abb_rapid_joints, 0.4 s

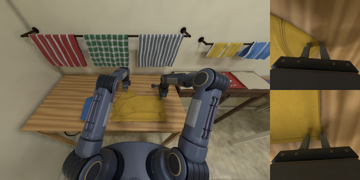R joints 3 47 1 84 -27 51 -75, 546 -231 834, 0 0 -100, 100 0 0, 33. L joints -22 70 -26 51 5 65 99, 637 84 835, 0 0 -100, 100 -1 0, 31. Torso joints 491. Base. Head 0 49. Camera 52 -1 1502, 66 0 -75, 0 -100 0
T_ROB_R: MoveAbsJ [3.3,47.1,1.2,83.9,-27.4,51.1,-74.6], vmax, fine, tool0;
T_ROB_R: g_MoveTo 33.3;
T_ROB_L: MoveAbsJ [-21.7,70.0,-25.7,51.3,5.0,64.7,98.8], vmax, fine, tool0;
T_ROB_L: g_MoveTo 30.9;
Set_torso [491.4];
Set_base [0.0,0.0,0.0];
Set_head [0.0,48.8];

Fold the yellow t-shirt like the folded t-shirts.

T_ROB_R: MoveAbsJ [3.4,47.5,1.2,83.7,-27.4,51.1,-74.6], vmax, fine, tool0;
T_ROB_R: g_MoveTo 28.8;
T_ROB_L: MoveAbsJ [-21.5,70.4,-25.6,51.1,5.0,64.7,98.7], vmax, fine, tool0;
T_ROB_L: g_MoveTo 29.9;
Set_base [0.1,-0.1,0.0];
Set_head [-0.1,48.7];
